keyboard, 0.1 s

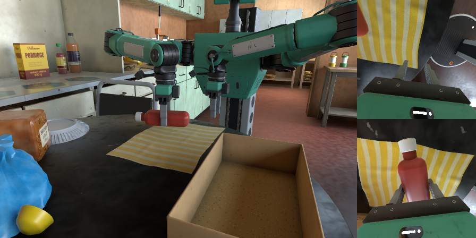R -43 238 740, 0 100 1, 11 0 99, 62. L 139 243 834, 0 100 -1, 43 1 90, 46. Base. Camera 303, 0 31 95, 100 0 0

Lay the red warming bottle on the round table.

R> d8 f2 s4 e4 x18
